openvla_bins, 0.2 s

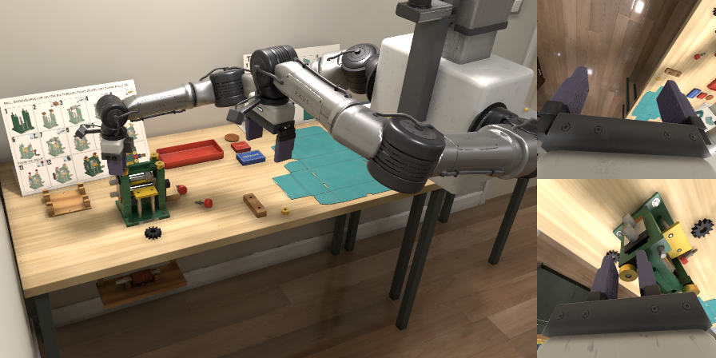R -424 -33 1595, -6 84 54, 5 -53 84, 27. L 0 -74 1187, -7 84 54, -57 -47 67, 94. Base. Camera 1043, 7 -84 -54

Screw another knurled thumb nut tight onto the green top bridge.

135 132 124 128 128 128 74 128 128 128 128 128 128 255 128 128 128
